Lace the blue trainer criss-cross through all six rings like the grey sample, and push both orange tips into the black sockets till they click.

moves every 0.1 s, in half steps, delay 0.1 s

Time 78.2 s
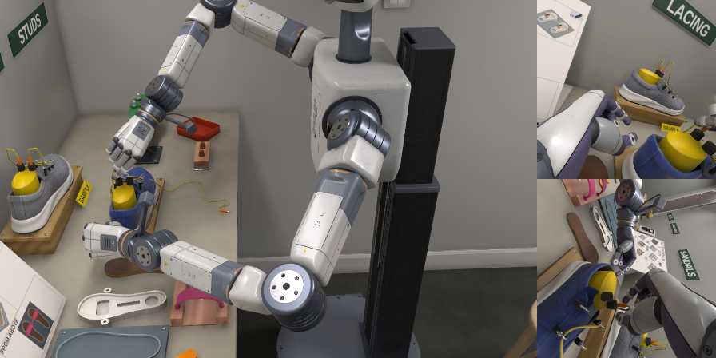C533 R406676532435576490504491400007t515531624i516563625m506544574r490541565l478539559e463602628 L401692500469541586595517526006t515468624i515438625m506457574r490460566l479461559e509671422

R500498500
R506490501
R510482500499500498500
R514478500494498492500
R515480497489494481500
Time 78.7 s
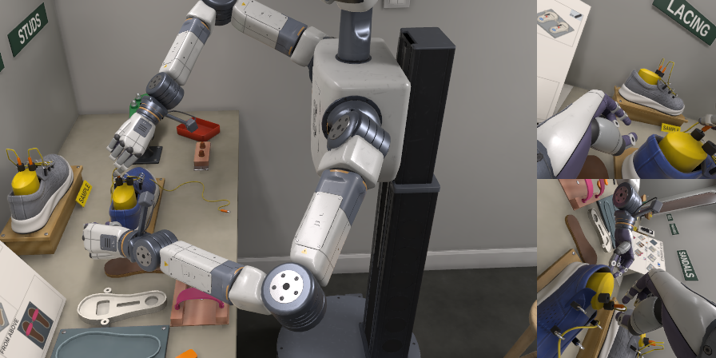C533 R408673532437577489505490401007t515531624i516563625m506544574r490540566l478539559e465599628 L401692500469541586595517526006t515468624i515438625m506457574r490460566l479461559e509671422

R514486495486490473500
R507492493484490470500
R506496491481490469500e512456445
R504498492481488469500e501486463
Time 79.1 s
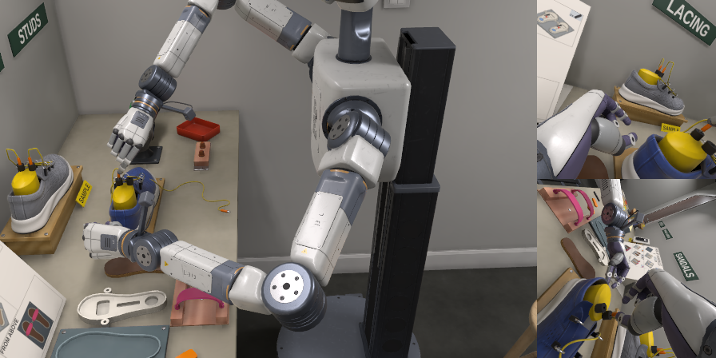C533 R411671530452585478508479403007t515531624i516563625m506544574r490540566l478539559e468588620 L402692500469541586595517526006t515468624i515438625m506457574r490460566l479461559e509671422

R505502494483488468500e491508480
R507504495484488467500e486522490
R509504491483488468500e480532499
R507504493483488468500e478538503
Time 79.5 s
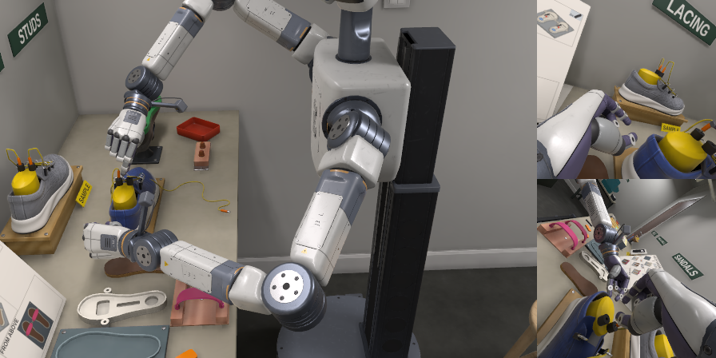C533 R413671528474590464510465407007t515531624i516563625m506544574r490540566l478539559e467588615 L401692500469541586595517526006t515468624i515438625m506457574r490460566l479461559e509671422

R504504492485490472500e479542508
R504504495486492476500e481542511
R502502496491496487500
R502500499497498495500
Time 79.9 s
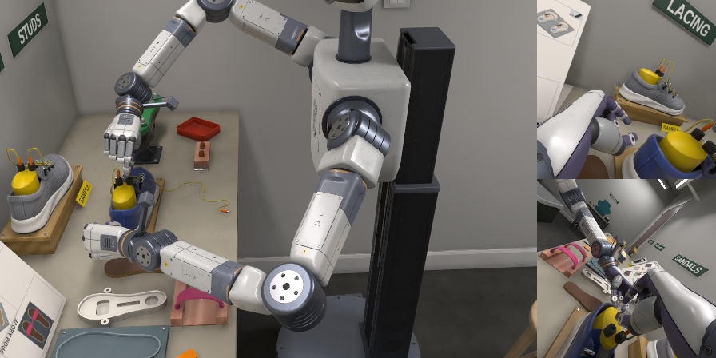C533 R414672527493588453508454412007t515531624i516563625m506544574r490540566l478539559e463596616 L401692500469541586595517526006t515468624i515438625m506457574r490460566l479461559e509671422

hold
hold
hold
Rt504502500i499504501m500500501
Rt526512497i499524501m499502517r500499507l501500501
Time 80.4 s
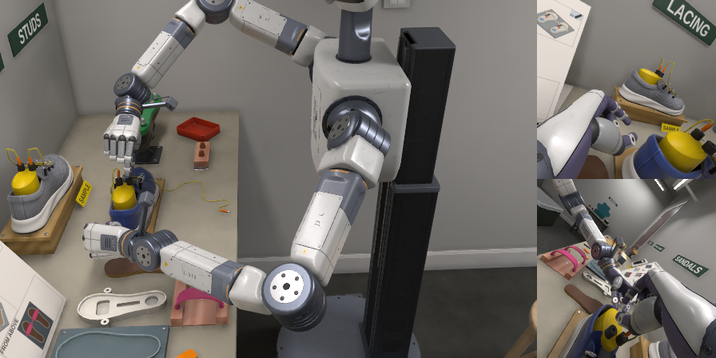C533 R415672526494588453508453412007t515531624i516563625m506544574r490540566l478539559e462597616 L401692500469541586595517526006t515468624i515438625m506457574r490460566l479461559e509671422

Rt545531485i502553492m498527545r499507532l500500514
Rt545547469i507568477m497578544r494547553l492522540
Rt522555458i509552474m499599515r493592534l483564537
Rt496546463i509527482m500582482r494592503l481578513
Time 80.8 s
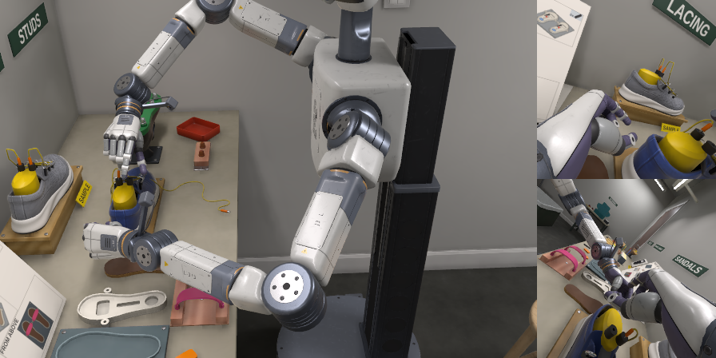C533 R415672526494588453508453412019t560558612i517613620m504571620r489548600l479540577e462597616 L401692500469541586595517526006t515468624i515438625m506457574r490460566l479461559e509671422

Rt489528476i506509492r497556482l486559488
Rt493510491i503506494m501513488r500518487l497524486
Rt494503500i501501498r500507493l500508493
R499520491t496501501i501504495r500506493l501504496e491524504
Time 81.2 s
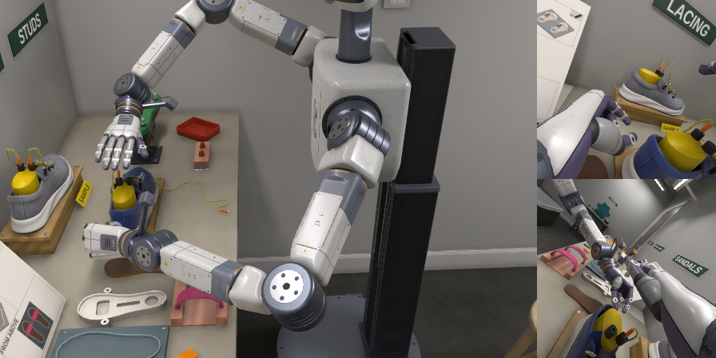C533 R415672526494588453508453412028t559603573i526640602m504652603r483639604l459617590e462597616 L401692500469541586595517526006t515468624i515438625m506457574r490460566l479461559e509671422

R497554478499500498500l500504496e477560506
R496578471e470586506
R495580472i500503496e473588504
R496564481i500499500e481576504
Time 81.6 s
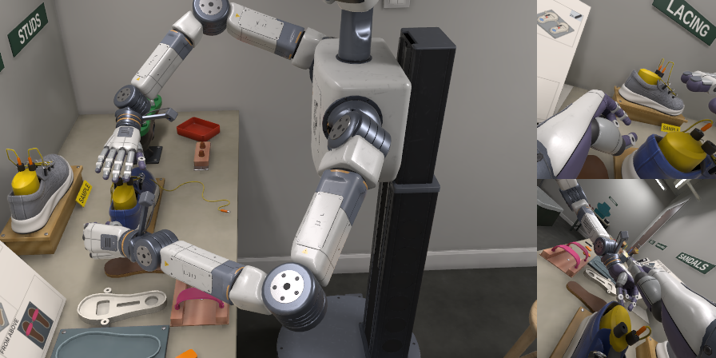C533 R414681523495588453508453412028t555604574i527641600m505653602r483645597l460622585e459607617 L401692500469541586595517526006t515468624i515438625m506457574r490460566l479461559e509671422

R499550491e489556505
R500536497i500503496e495538506
R500524500
R500516500
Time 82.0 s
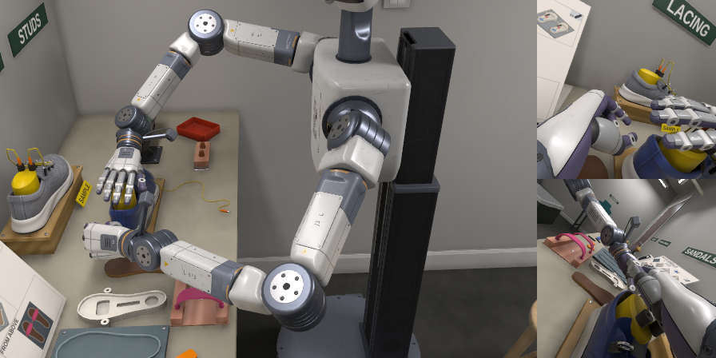C533 R414692520495588453508453412027t555604574i526638603m505653602r483645597l460623585e456619617 L401692500469541586595517526006t515468624i515438625m506457574r490460566l479461559e509671422

R497512500
R494514499
R494518499
R496520501
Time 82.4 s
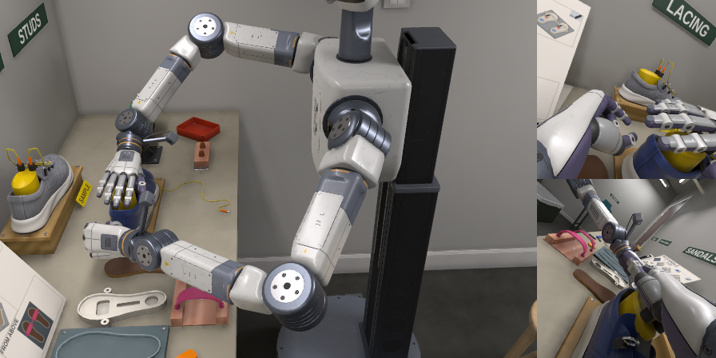C533 R413693520494588453508453412028t555604574i526640601m505653602r483645597l460623585e455621617 L402691500469541586595517526006t515468624i515438625m506457574r490460566l479461559e509671422

R497524502
R497528502
R497530502
R498526501
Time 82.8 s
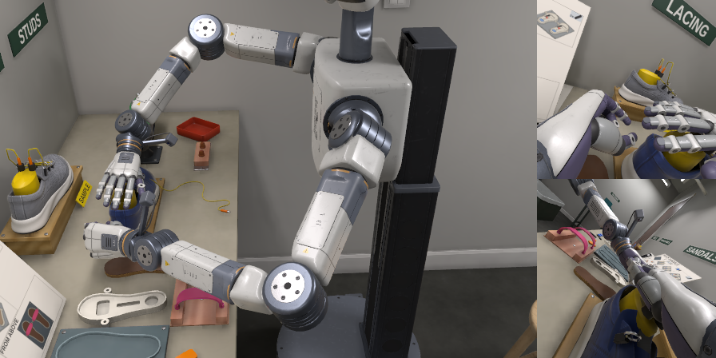C533 R413695520493588453508454412028t555604574i526640601m505653602r483645597l460623585e455622617 L402691500469541586595517526006t515468624i515438625m506457574r490460566l479461559e509671422

hold
hold
R500524500497500495500
hold
